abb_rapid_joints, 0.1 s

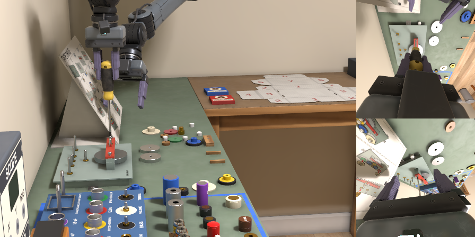R joints 5 -5 -53 68 -15 -42 -5, 303 202 127, 16 52 -84, -95 30 1, 90. L joints 62 60 -102 109 -59 -25 34, 338 310 231, 0 1 -100, -99 17 0, 32. Torso joints 716. Base. Camera 268 1793 526, -7 -96 -27, -100 8 -2
T_ROB_R: MoveAbsJ [4.5,-5.3,-53.4,68.0,-15.0,-42.3,-5.5], vmax, fine, tool0;
T_ROB_R: g_MoveTo 90.2;
T_ROB_L: MoveAbsJ [61.6,59.7,-102.1,109.1,-58.6,-25.0,34.3], vmax, fine, tool0;
T_ROB_L: g_MoveTo 31.7;
Set_torso [715.9];
Set_base [0.0,0.0,0.0];

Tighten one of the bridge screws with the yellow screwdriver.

T_ROB_L: MoveAbsJ [58.9,60.0,-98.5,108.9,-60.1,-25.6,62.6], vmax, fine, tool0;
T_ROB_L: g_MoveTo 0.4;
